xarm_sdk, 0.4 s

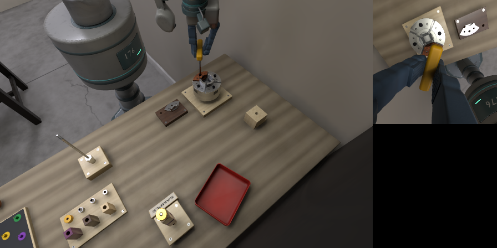R 484 -22 196, 0 1 -100, -91 -42 -1, 16. Base. Camera 721 -476 621, -29 42 -86, 88 47 -7
arm.set_servo_cartesian([483.6, -21.6, 195.5, -179.6, 0.6, -64.9])
arm.set_gripper_position(155)
base.move(0.0, 0.0, 0.0)

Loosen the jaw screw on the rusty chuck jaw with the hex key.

arm.set_servo_cartesian([486.7, -26.3, 195.5, -180.3, 0.4, -22.1])
arm.set_gripper_position(3)
